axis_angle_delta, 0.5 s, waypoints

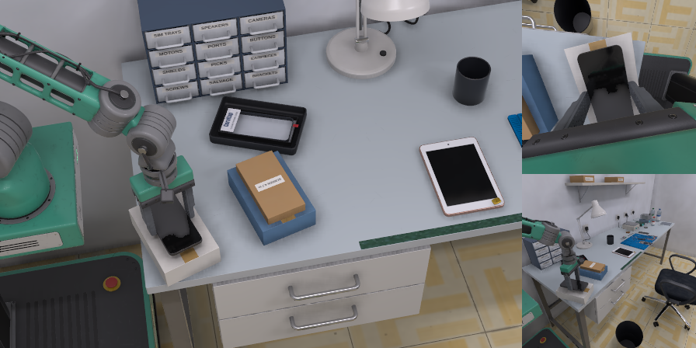R 371 -153 83, 0 0 -100, -95 -32 0, 73. Camera 435 -1204 1474, 7 63 -78, 98 -18 -5

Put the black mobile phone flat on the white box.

position: 0.0 0.0 -1.1; rotation: -0.64 -0.67 -0.38 0.1; gripper: 6.4
